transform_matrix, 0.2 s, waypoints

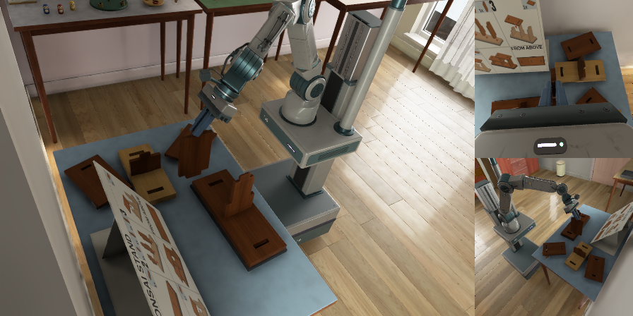R 658 241 262, 60 4 -80, 5 -100 -1, 7. Base. Camera 1017 955 939, -42 -59 -69, -87 47 14
matrix: 0.800 0.052 0.597 0.658 0.038 -0.999 0.036 0.241 0.598 -0.006 -0.801 0.262; gripper: 0.007
base: 0.000 0.000 0.000

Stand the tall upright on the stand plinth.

matrix: 0.808 0.051 0.587 0.609 0.044 -0.999 0.026 0.256 0.587 0.005 -0.809 0.242; gripper: 0.000
base: 0.000 0.000 0.001
